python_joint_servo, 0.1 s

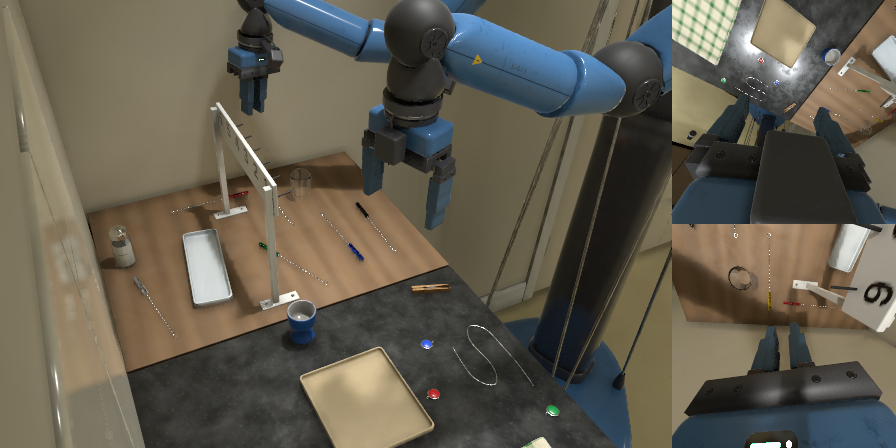R joints 44 28 86 4 -108 50, 474 -575 220, 12 -2 -99, 99 -5 12, 18. L joints -26 53 62 0 -115 26, 636 -50 336, 0 0 -100, 0 -100 0, 94. Torso joints 845. Base. Camera 1152 336 796, -56 -55 -62, -71 71 1
right.servo_j([0.766, 0.495, 1.492, 0.066, -1.886, 0.878])
right.gripper.move(0.018)
left.servo_j([-0.446, 0.925, 1.078, 0.000, -2.003, 0.446])
left.gripper.move(0.094)
torso.move(0.845)
base.move(0.000, 0.000, 0.000)

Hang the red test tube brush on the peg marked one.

right.servo_j([0.754, 0.580, 1.407, 0.061, -1.855, 1.203])
left.servo_j([-0.446, 0.926, 1.077, 0.000, -2.003, 0.446])
